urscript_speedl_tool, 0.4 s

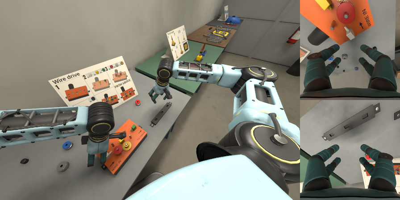R 53 447 417, -6 99 16, -90 1 -44, 49, tips 19 -33 131, 19 32 131, -19 32 131, -19 -32 131. L -212 441 111, -35 92 -16, 29 -6 -95, 48, tips 19 32 131, 19 -32 131, -19 -31 131, -19 31 131. Base. Camera 574, 0 75 67, 100 0 0

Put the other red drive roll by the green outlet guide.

speedl(in_tool([-0.144, 0.133, 0.093, 0.03, -0.37, 0.08]), a=5) # right
rq_move(143) # right
set_thumb([0.000, 0.000, 0.000]) # right
set_index([0.000, 0.000, 0.000]) # right
set_middle([0.000, 0.000, 0.000]) # right
set_ring([0.000, 0.000, 0.000]) # right
speedl(in_tool([-0.126, 0.015, 0.022, 0.16, 0.14, 0.68]), a=5) # left
rq_move(145) # left
set_thumb([0.000, 0.000, 0.000]) # left
set_index([0.000, 0.000, 0.000]) # left
set_middle([0.000, 0.000, 0.000]) # left
set_ring([0.000, 0.000, 0.000]) # left
set_base([0.000, 0.000, 0.000])
